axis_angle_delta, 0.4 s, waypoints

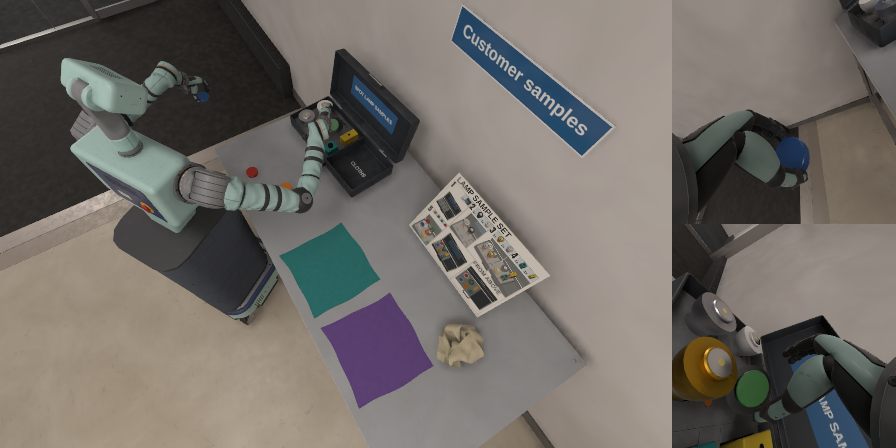R 648 -287 136, 50 -6 -86, 78 45 43, 76, tips 13 -5 104, 18 85 105, 3 84 105. L 480 252 172, 0 0 -100, -100 -1 0, 44, tips 13 -11 104, 18 -67 105, 3 -69 106. Base. Camera -217 -814 1207, 37 22 -90, 48 -88 -2

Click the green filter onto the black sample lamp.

right position: 0.2 0.1 -1.6; rotation: -0.28 -0.66 0.69 8.5; gripper: 8.1; thumb: 0.1 -0.6 -0.1; index: 0.0 0.4 -0.1; middle: 0.0 0.5 0.0
left position: 0.0 0.0 0.0; gripper: 2.9; thumb: 0.2 -1.7 -0.2; index: -0.1 1.1 -0.1; middle: 0.0 0.6 -0.1
base: 0.0 0.0 0.0
